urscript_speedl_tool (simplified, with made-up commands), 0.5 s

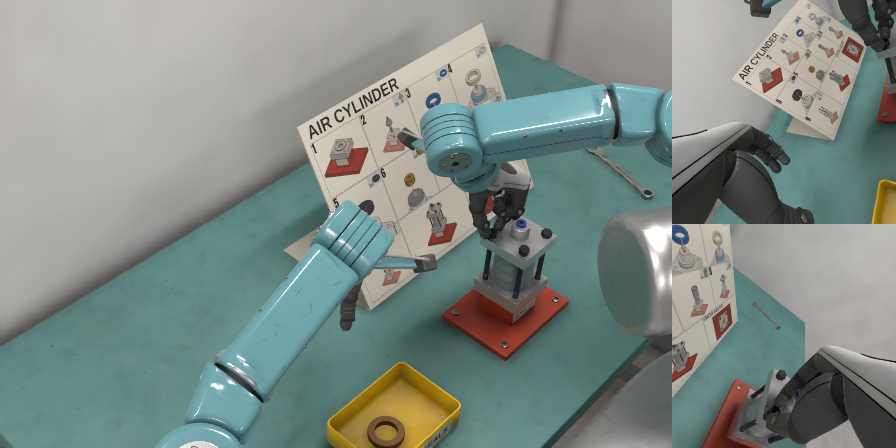R 221 833 949, 0 100 1, 86 0 50, 2, tips 14 33 124, 16 58 125, 7 43 67. L 5 833 806, 0 100 0, 26 0 -97, 57, tips 15 -10 124, 21 -83 126, 4 -83 125. Base. Camera 1005, 0 66 75, 100 0 0

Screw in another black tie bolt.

right: speedl(in_tool([-0.013, 0.005, -0.045, 0.00, -0.01, -2.00]), a=5)
right: rq_move(233)
right: set_thumb([0.000, -0.006, 0.000])
right: set_index([-0.001, 0.010, 0.000])
right: set_middle([0.000, -0.003, 0.007])
left: speedl(in_tool([0.000, 0.000, 0.000, 0.00, 0.00, 0.00]), a=5)
left: rq_move(101)
left: set_thumb([0.000, 0.000, 0.000])
left: set_index([0.000, 0.000, 0.000])
left: set_middle([0.000, 0.000, 0.000])
set_base([0.000, 0.000, 0.000])
